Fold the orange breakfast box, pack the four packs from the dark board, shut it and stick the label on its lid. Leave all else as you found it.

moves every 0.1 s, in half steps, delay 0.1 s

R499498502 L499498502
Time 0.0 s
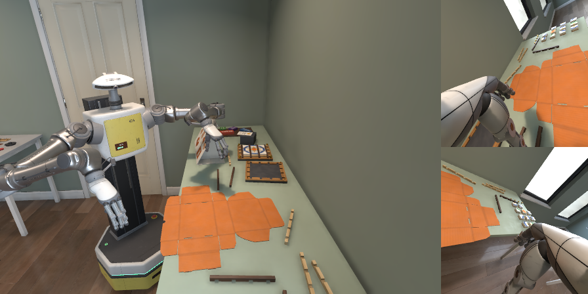C523 R401645433500600500573500432104t509490633i525612635m507613635r489613631e298613447 L490632540500600500427500568104t509510633i525388635m506387635r489387631e494603643

R499494502 L499496502
R499486502e506492499 L499488502e500492497
R499476502e503480500 L499476502e500480497
R499464502e503468500 L498464503e500468497
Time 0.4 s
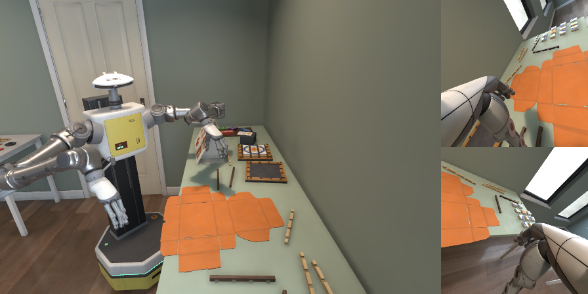C523 R401643433500600500573500432104t509490633i525612635m507613635r489613631e298611447 L490630540500600500427500568104t509510633i525388635m506387635r489387631e494600643

R498456503e504460501 L498456503e500460497
R499446502e506454499 L499448502e501454496
R499438502e507448497 L499438502e500446493
R499450502e506458499 L499450502e501458496
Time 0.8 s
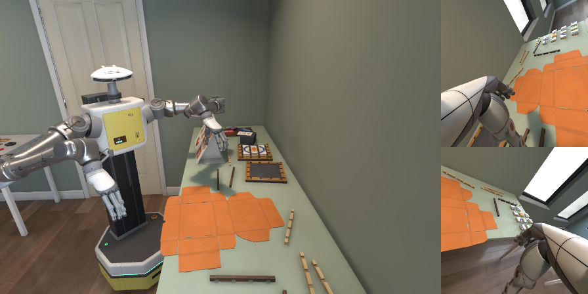C523 R401632433500600500573500432104t509490633i525612635m507613635r489613631e298601447 L490620540500600500427500568104t509510633i525388635m506387635r489387631e494590642

R499456502e506460499 L499454502e501460496
R500458503e504462501 L499458502e500462497
R499452502e506456499 L499454502e500456497
R498454503e503460500 L498456503e500460497
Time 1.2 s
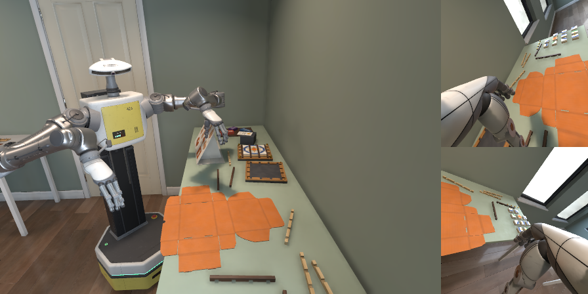C523 R402623433500600500573500432104t509490633i525612635m507613635r489613631e298593447 L490611540500600500427500568104t509510633i525388635m506387635r489387631e494582642

R499454502e503458500 L498454503e500458497
R499454502e506458499 L499452502e500456497
R499458502e506462499 L499458502e500462497
R498462503e504466501 L499462502e500466497
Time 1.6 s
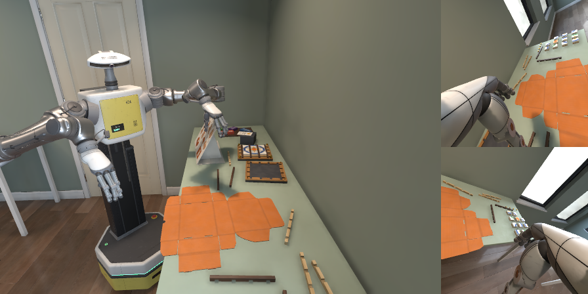C523 R401614433500600500573500432104t509490633i525612635m507613635r489613631e298584447 L490602540500600500427500568104t509510633i525388635m506387635r489387631e494573642

R499456502e504460501 L499456502e500460497
R499452502e504456501 L500452503e500456497
R498452503e506454499 L498452503e500456497
R498454503e506458499 L498456503e500460497
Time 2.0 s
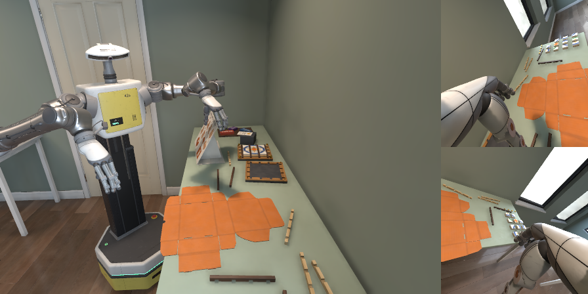C523 R401606433500600500573500432104t509490633i525612635m507613635r489613631e298575447 L490593540500600500427500568104t509510633i525388635m506387635r489387631e494564643

R499456502e506462499 L499458502e501462496
R499458502e506464499 L499458502e501462496
R499460502e506464499 L499458502e501462496
R499462502e506464499 L498462503e500466497
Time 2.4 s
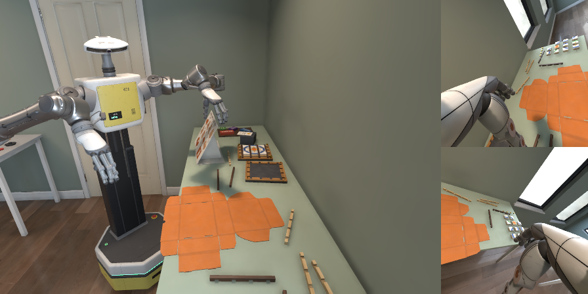C523 R401597433500600500573500432104t509490633i525612635m507613635r489613631e298566447 L490584540500600500427500568104t509510633i525388635m506387635r489387631e494555642

R499466502e504468501 L498466503e500468497
R498474503e504472501 L499476502e501474498
R498486503 L499486502
hold
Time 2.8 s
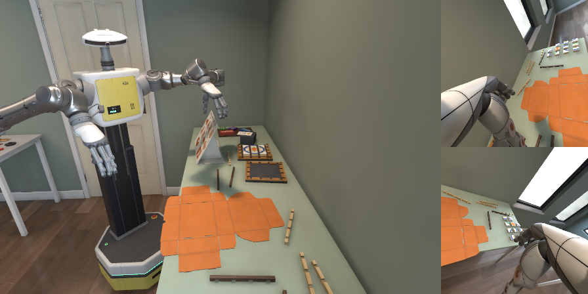C523 R401592433500600500573500432104t509490633i525612635m507613635r489613631e297560447 L490579540500600500427500568104t509510633i525388635m506387635r489387631e494550643

hold
hold
hold
hold
B500498502
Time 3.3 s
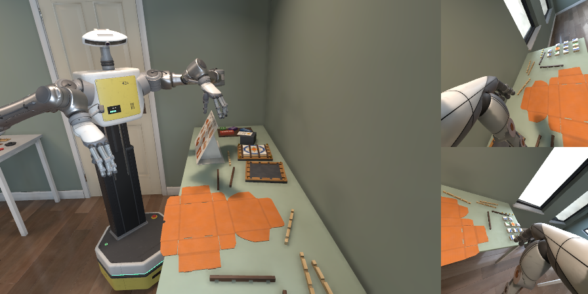C523 R401592433500600500573500432104t509490633i525612635m507613635r489613631e297561447 L490579540500600500427500568104t509510633i525388635m506387635r489387631e494550643

B502493505
L499498502 B503486511
B505478516
B506471522
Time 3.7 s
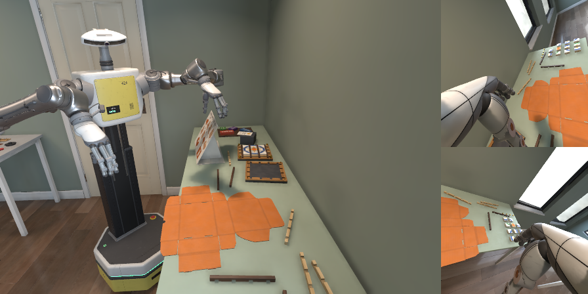C523 R404592431500600500575500434104t509490633i525612635m507613635r489613631e299561442 L490579541500600500425500566104t509510633i525388635m506387635r489387631e490550642

R495498497 B508464527
B510458532
R497498500 B512453536
B513448539
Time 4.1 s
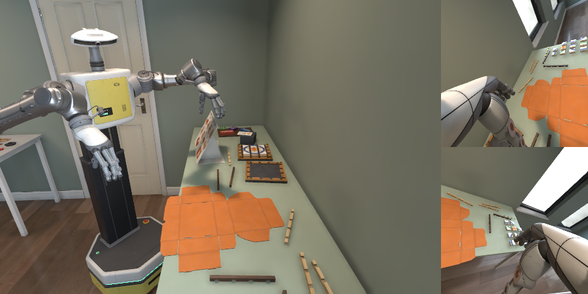C523 R409592422500600500580500440104t509490633i525612635m507613635r489613631e305561424 L485579538500600500420500560104t509510633i525388635m506387635r489387631e478550640

B514443543
B515438547
B516435550
B517432552
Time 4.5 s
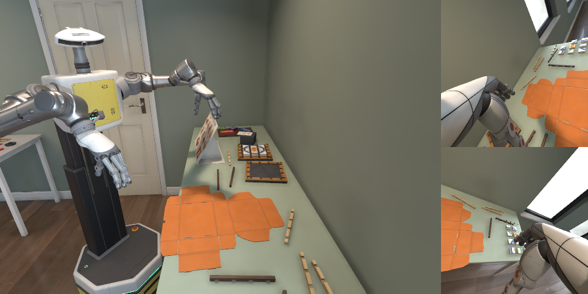C523 R419592411500600500586500450104t509490633i525612635m507613635r489613631e313561405 L481579535500600500414500550104t509510633i525388635m506387635r489387631e464550637

B518430554
B519427556
B519426556
B519426556
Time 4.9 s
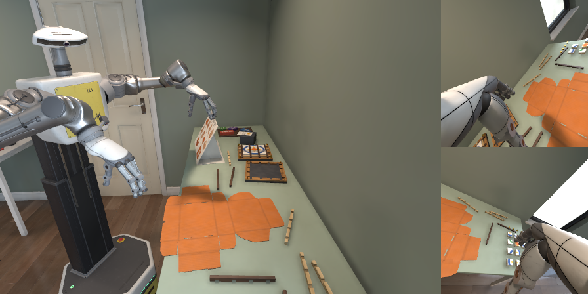C523 R435592397500600500594500466104t509490633i525612635m507613635r489613631e334561369 L475579530500600500406500534104t509510633i525388635m506387635r489387631e438550626

B519426557
B519427556
B519428555
B518431553
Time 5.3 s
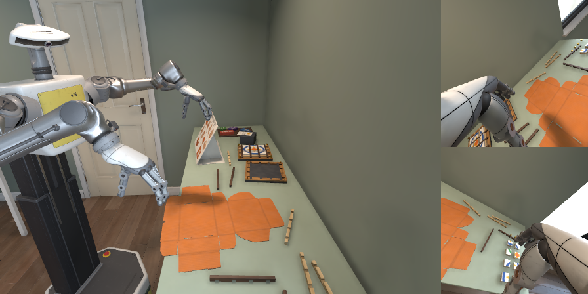C523 R450592387500600500598500479104t509490633i525612635m507613635r489613631e351561349 L470579525500600500402500521104t509510633i525388635m506387635r489387631e423550616

B517435550
B515438547
B514442544
B513447541
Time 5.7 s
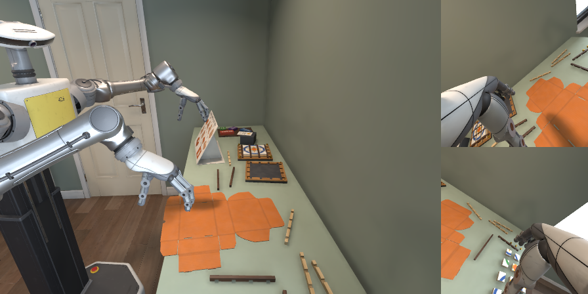C523 R468592379500600500600500495104t509490633i525612635m507613635r489613631e379561323 L467579518500600500400500505104t509510633i525388635m506387635r489387631e403550600

B512453536
B510458532
B508464527
B506470523
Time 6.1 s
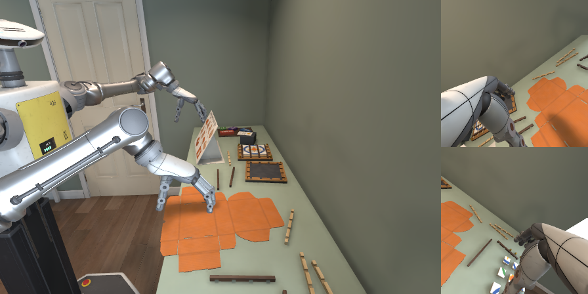C523 R478592376500600500600500503104t509490633i525612635m507613635r489613631e393561314 L465579515500600500400500497104t509510633i525388635m506387635r489387631e396550591

B505477517
B503484512
B502492507
hold
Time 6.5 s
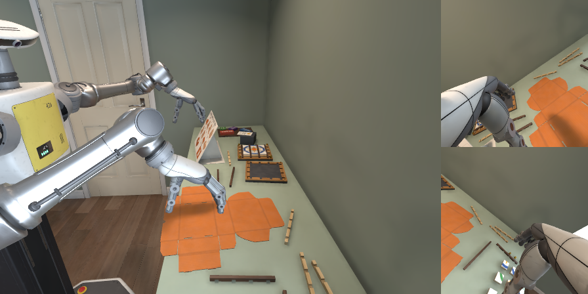C523 R483592375500600500600500508104t509490633i525612635m507613635r489613631e403560308 L464579513500600500400500492104t509510633i525388635m506387635r489387631e391550585

hold
hold
hold
hold
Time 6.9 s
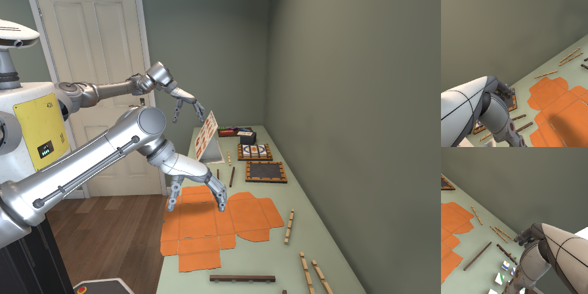C523 R483592376500600500600500508104t509490633i525612635m507613635r489613631e403561308 L464579514500600500400500492104t509510633i525388635m506387635r489387631e390550585

hold
Lt502489503i501493497m500496500r500499500
Lt507457505i502478489m500482497r499491498
Lt513422493i503466478m499467490r497476490
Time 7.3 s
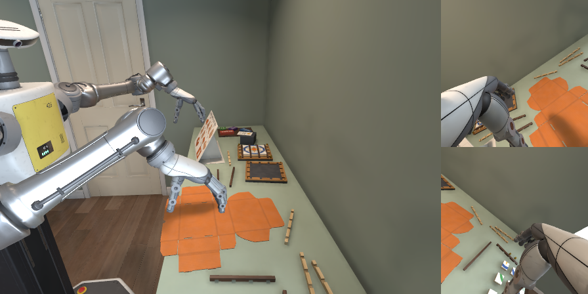C523 R484592376500600500600500508104t509490633i525612635m507613635r489613631e403561308 L464579513500600500400500492099t511495637i526378631m507380635r488384631e391550585

Lt518408472i503469476m498458480r495471485
Lt515430466i502483484m498472483r494471480
Lt508464475m499486488
Li500496495m500493492r498490490
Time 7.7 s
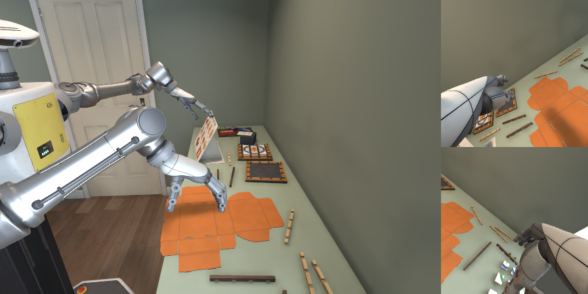C523 R484592376500600500600500508104t509490633i525612635m507613635r489613631e403561308 L464579513500600500400500492044t528405611i529349608m505340616r483350612e390550585

Lt502494494r499495495
hold
Rt502511503i501508497m500504500r500501500
Rt507543505i502522489m500518497r499509497
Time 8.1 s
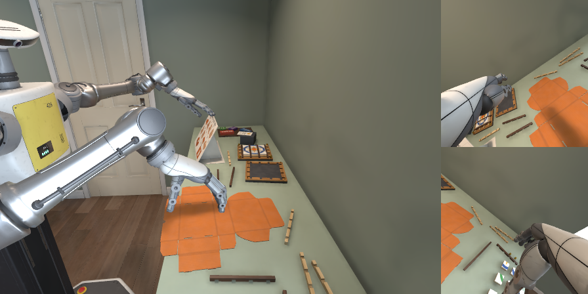C523 R484592376500600500600500508104t509490633i525613635m507613635r489613631e403561308 L464579513500600500400500492039t530396602i529346605m505335610r481343605e390550585

Rt513578493i503534478m499533490r497524490
Rt518592472i503532475m498541480r495529486
Rt514569466i502520483r494526484
Rr496518485
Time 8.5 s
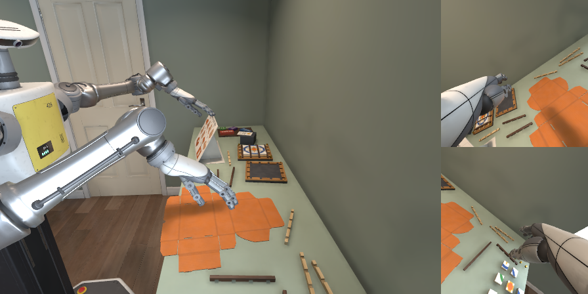C523 R484592376500600500600500508055t524580622i528647614m505654621r484641619e403561308 L464579513500600500400500492039t530395601i529346604m505335610r481343605e390550585

Ri500504495m500508493r497512488
Rt502506494i500503496r499506493
Rt501504496i500503496m500503496
Ri501504496 L500502503
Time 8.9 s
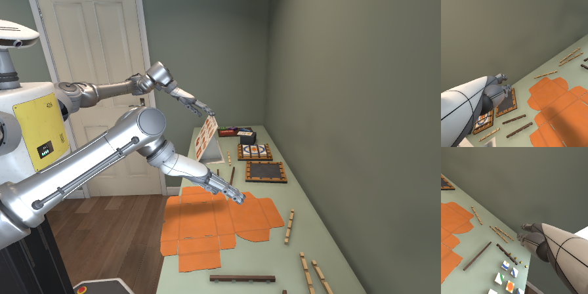C523 R484592376500600500600500508039t530604602i528651609m505665611r481656605e403561308 L464579513500600500400500492039t530395601i529346604m505335610r481343605e390550585

L511514508503504502500e510532493
Ri500503496m500499500 L526534516505508506500e518564486
Ri500502497m500499500 L538558527505510511500e523596475
Ri500500499m500504495 L542584542507512515500e516626467
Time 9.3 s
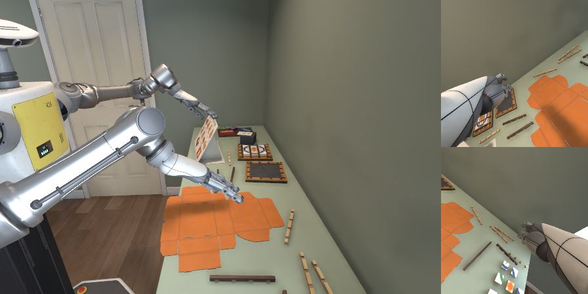C523 R483592376500600500600500508037t530605601i529655604m505660617r481656605e403561308 L469586516496600503400496497039t530395601i529346604m505335610r481343605e393560583

L536610557506512519500e506644457
L519638570504510525500e487656452
L495660577501508530500e470658445
Rm500499500 L472666578499508533500e457646443
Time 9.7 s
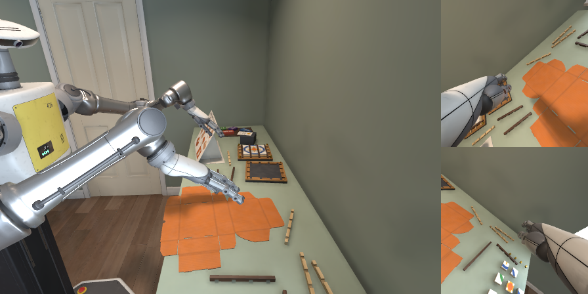C523 R484592376500600500600500508038t530605601i529655604m505662614r481656605e403561308 L473612529478597505402478504039t530395601i529346604m505335610r481343605e390591574

Rm500503496 L454660568499506533500e453624445
L447636553498504528500e457596453
L456596535498504520500e468566465
L473550518e485532480
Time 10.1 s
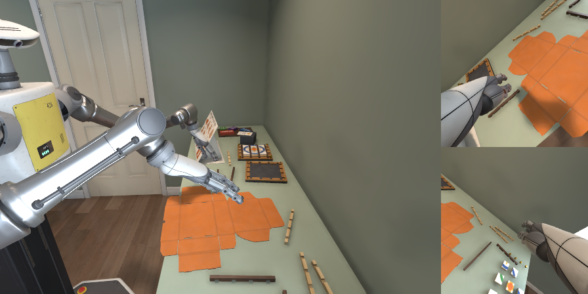C523 R484592376500600500600500508037t530605601i529655604m505662615r481656605e403561308 L463640541459591503409459508039t530395601i529346604m505335610r481343605e381612565

Rm500504495 L488516506e497510490
L496500502502500501500
hold
hold
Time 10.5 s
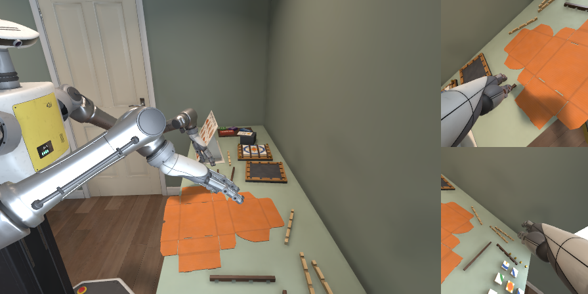C523 R484592376500600500600500508038t530605601i529655604m505662614r481656605e403560308 L462642542458590504410457509039t530395601i529346604m505335610r481343605e380613564

Rm500499500
R494502508504500501500m500503496
R489508519510502503500e502504501
R483514534520504507500e502506501
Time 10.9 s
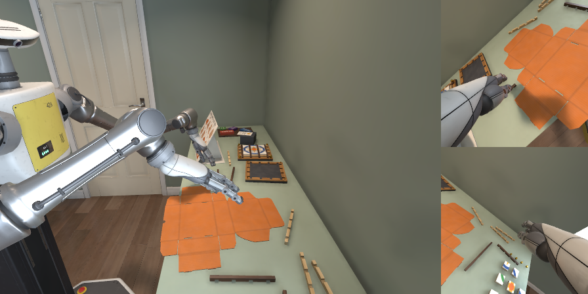C523 R483593378499600503600501508037t530605601i529655604m505661616r481656605e403561308 L462642542458590504410457509039t530395601i529346604m505335610r481343605e380613564

R478520548529508511500e502506501
R470526562538512515500e502514504
R462528574547516521500e500512503
R453528584556520528500e497514500
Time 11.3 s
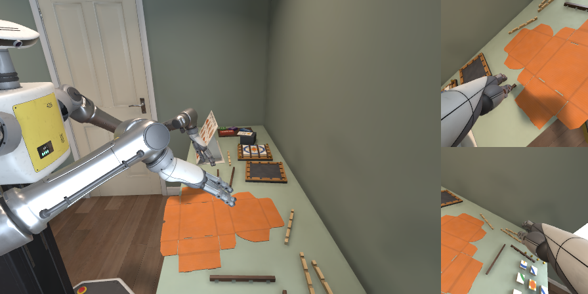C523 R477598391490595528600510501037t530605601i529655604m505662615r481656605e403562308 L462642542458590504410457509039t530395601i529346604m505335610r481343605e380613564

R446526590565526536500e494516498
R444520590571534545500e492516497
R444510590574542555500e492516497
R447504585577550567500e493522500
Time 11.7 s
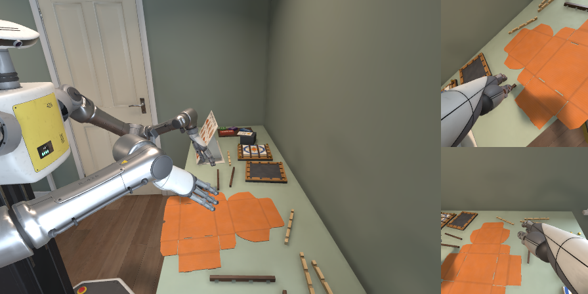C523 R468601408478571566593536492038t530605601i529655604m505662615r481656605e402564308 L462642542458590504410457509039t530395601i529346604m505335610r481343605e380613564

R456500576581558579500e490524497
R470498560583566591500e486522495
R489498544583576601500e487526498
R515502528587584613500e487536501
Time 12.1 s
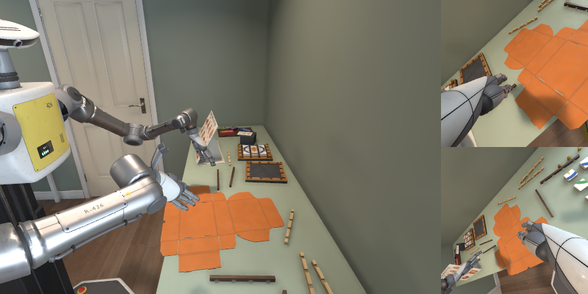C523 R461599425497504600545589497038t530605601i529655604m505662615r481656605e399568306 L462642542458590504410457509039t530395601i529346604m505335610r481343605e380613564

R550498516593590615500e494548508
R588490504595592604500e504566522
R622484491595590584500
R636496474587592571500e517592552
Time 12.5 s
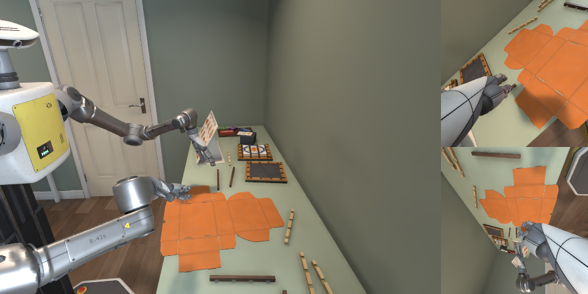C523 R481595425567467567490585552038t530605601i529655604m505662615r481656605e399580310 L462642542458590504410457509039t530395601i529346604m505335610r481343605e380613564

R630528455576592569500e519592560
R608578441565590578500e515590565
R578610435560588584500e513586568
R549626437557584592500e517566563
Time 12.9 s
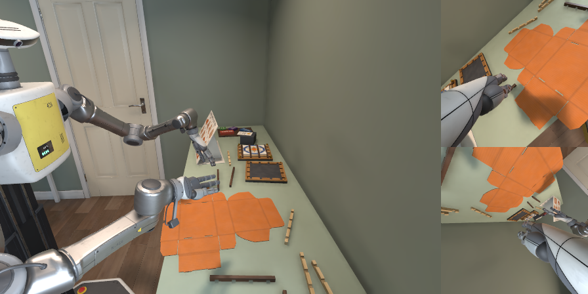C523 R506609412600497501501545589038t530605601i529655604m505662615r481656605e402598322 L462642542458590504410457509039t530395601i529346604m505335610r481343605e380613564

R523622443556582594500e526540557
R502600455556580591500e534516549
R483576468552576586500e537500541
R468558482548572581500e539492535
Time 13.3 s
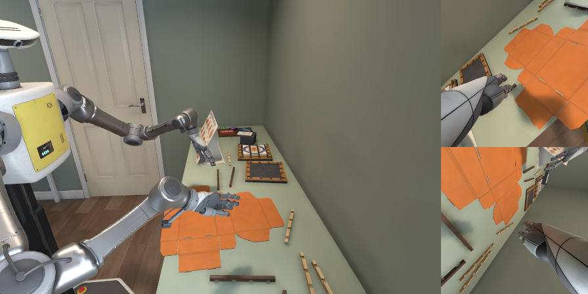C523 R507632401575556465529520594038t530605601i529655604m505662615r481656605e405603330 L462642542458590504410457509039t530395601i529346604m505335610r481343605e380613564

R456544496540566575500e537488534
R448532505532560569500e534488531
R445518512525552562500e529488528
R444508517518544554500e527490524
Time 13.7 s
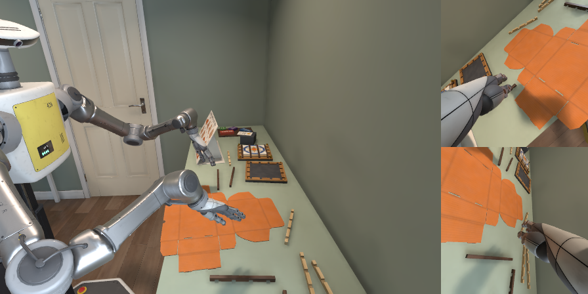C523 R494643401513593464561521576038t530605601i529655604m505662615r481656605e413601337 L462642542458590504410457509039t530395601i529346604m505335610r481343605e380613564

R448502517514536546500e523492523
R455498515508530540500e519492521
R463494511507522532500e516492516
R471492509504516522500
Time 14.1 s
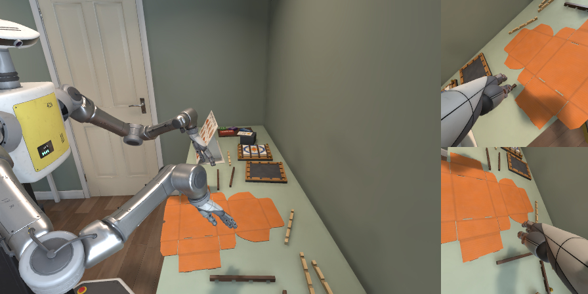C523 R484644405478593472568535564038t530605601i529655604m505662615r481656605e416599340 L462642542458590504410457509039t530395601i529346604m505335610r481343605e380613564

R481494506502510514500
hold
R496498499
hold
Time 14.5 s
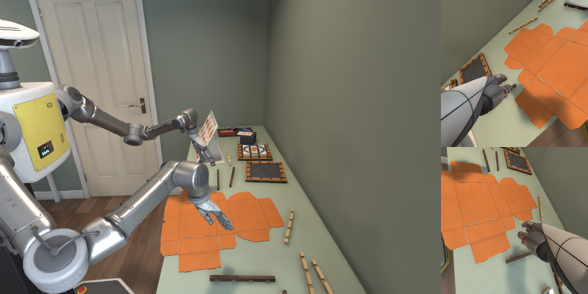C523 R481643406471592474569539561038t530605601i529655604m505662615r481656605e417599341 L462642542458590504410457509039t530395601i529346604m505335610r481343605e380613564

R498498499500500500500
hold
R497506500 L498506499
R496518499 L496516499501500498500
R496540499499500502500 L496538499
R497562498 L497562498
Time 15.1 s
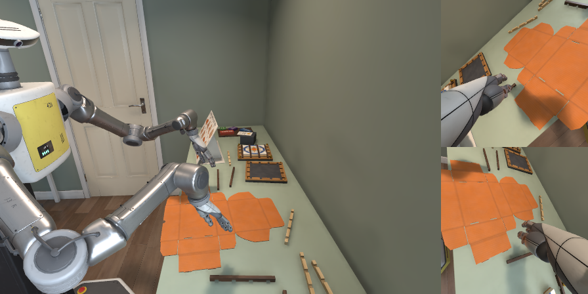C523 R481646406471592474569539561038t530605601i529655604m505662615r481656605e417600341 L462645542458591504410458508039t530395601i529346604m505335610r481343605e379613564

R498580499 L498580499
R498590499 L498590499
R498582499 L497580500
R497562498 L497560498
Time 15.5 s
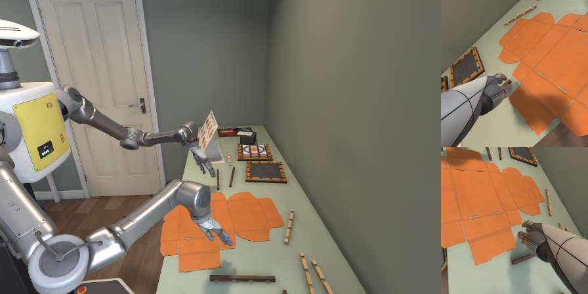C523 R481664406470592474568540561038t530605601i529655604m505662615r481656605e413607345 L462663542457590504410457508039t530395601i529346604m505335610r481343605e375619560

R496536499 L497536498
R498512499 L498514499
R498500499
L497498500
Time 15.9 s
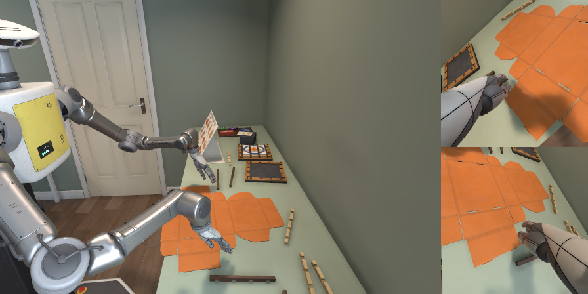C523 R481669405470592474569540561038t530605601i529655604m505662615r481656605e412609346 L462668542458591504410458508039t530395601i529346604m505335610r481343605e375620559

hold
hold
L498496499
R496496499 L498494499
hold
